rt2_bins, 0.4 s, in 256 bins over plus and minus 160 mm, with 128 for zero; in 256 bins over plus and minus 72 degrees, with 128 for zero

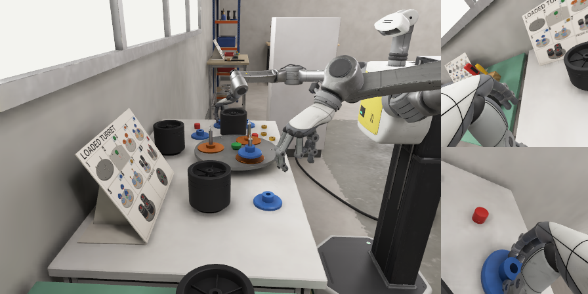R 748 -416 33, 0 0 -100, 80 -60 0, 35, tips 14 24 134, 26 75 135, 7 76 135, -11 43 71. L 502 549 235, 0 0 -100, -84 -54 0, 71, tips 12 -8 134, 26 -94 135, 7 -94 136, -11 -44 71. Base. Camera 645 1282 568, 6 -92 -38, -100 -6 0

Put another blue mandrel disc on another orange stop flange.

0 128 128 127 128 128 128 214 130 151 120 127 118 124 127 118 123 128 128 126 128 128 128 128 128 128 81 128 128 128 128 128 128 128 128 128 128 128 128 128 128 128
